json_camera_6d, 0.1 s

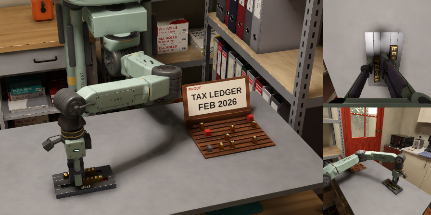R -245 204 1525, 1 88 48, -28 -46 84, 16. Base. Camera 998, 0 -86 -51
{"arm": {"position": [-0.245, 0.204, 1.525], "rotation": [-0.959, 0.145, -0.245, -0.284, -0.459, 0.842], "gripper": 0.016}, "base": [0.000, 0.000, 0.000]}

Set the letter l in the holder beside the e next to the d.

{"arm": {"position": [-0.245, 0.205, 1.526], "rotation": [-0.959, 0.145, -0.245, -0.284, -0.459, 0.842], "gripper": 0.026}, "base": [0.000, 0.000, 0.000]}
